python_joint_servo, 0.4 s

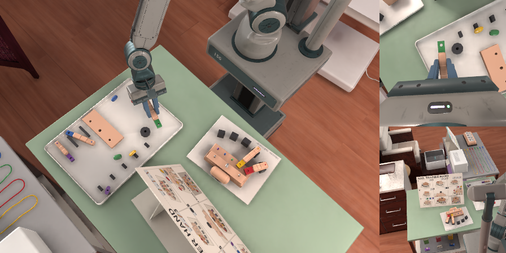R joints 43 36 29 120 11 28 80, 496 -59 910, 12 36 -93, 95 -31 0, 18. Torso joints 561. Base. Camera 797 328 1904, -33 -24 -91, -71 70 7
arm.servo_j([0.750, 0.636, 0.515, 2.090, 0.192, 0.490, 1.393])
arm.gripper.move(0.018)
torso.move(0.561)
base.move(0.000, 0.000, 0.000)

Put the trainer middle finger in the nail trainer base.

arm.servo_j([0.995, 0.577, 0.814, 2.263, 0.478, 0.346, 1.370])
arm.gripper.move(0.000)
